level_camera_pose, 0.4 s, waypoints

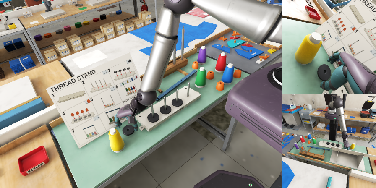R -139 661 556, 0 100 1, -93 0 37, 71, tips 15 4 125, 24 89 125, 6 89 125, -10 40 66, -21 40 59. Base. Camera 690, -7 64 76, 99 11 0
R465665389500600501407500537071t500500500i500500500m500500500r500500500l500500500 B500500500

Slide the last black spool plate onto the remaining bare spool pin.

R465669389499600500407500537071m500501500r500500499 B500501500
